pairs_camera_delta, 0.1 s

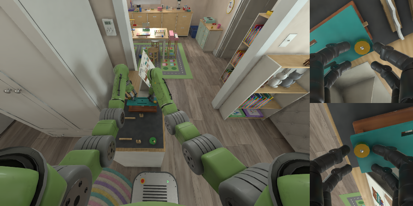R 6 -25 823, 2 57 82, -97 -17 15, 34, tips 18 -25 146, 18 25 146, -18 25 146, -18 -25 146. L -198 -54 847, 4 57 82, -85 -41 33, 34, tips 18 25 147, 18 -25 147, -18 -25 147, -18 25 146. Base. Camera 751, -1 -62 -79

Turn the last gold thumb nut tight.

R: position x=-8 y=+0 z=+1 rotation rx=-0.2 ry=-17.1 rz=-21.4 thumb thumb_x=+0 thumb_y=+0 thumb_z=+0 index index_x=+0 index_y=+0 index_z=+0 middle middle_x=+0 middle_y=+0 middle_z=+0 ring ring_x=+0 ring_y=+0 ring_z=+0 | L: position x=-8 y=-2 z=+2 rotation rx=-0.2 ry=-17.4 rz=-22.0 grip=-1 thumb thumb_x=+0 thumb_y=+0 thumb_z=+0 index index_x=+0 index_y=+0 index_z=+0 middle middle_x=+0 middle_y=+0 middle_z=+0 ring ring_x=+0 ring_y=+0 ring_z=+0 | base forward=+0 left=+0 turn_left=+0.0
